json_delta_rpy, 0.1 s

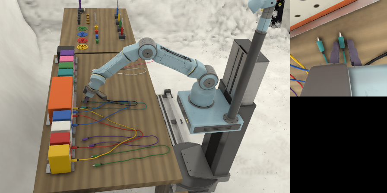R 768 -74 19, 42 -6 -90, -13 -99 0, 21. Base. Camera 719 1304 1138, -18 -77 -62, -98 17 7

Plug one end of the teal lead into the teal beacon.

{}
